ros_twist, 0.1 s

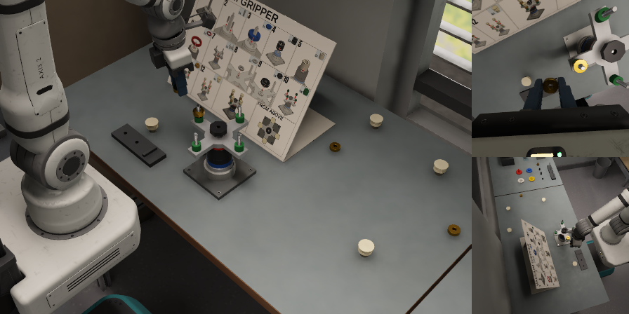R 397 21 187, 9 -3 -100, -34 -94 -1, 24. Base. Camera -301 -833 1068, 50 49 -71, 70 -72 0

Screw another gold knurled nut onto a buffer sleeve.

twist: {linear: {x: 0.094, y: -0.177, z: 0.111}, angular: {x: 0.06, y: 0.05, z: 0.66}}
gripper: {position: 0.013}
cmd_vel: {linear: {x: 0.000, y: 0.000}, angular: {z: 0.00}}
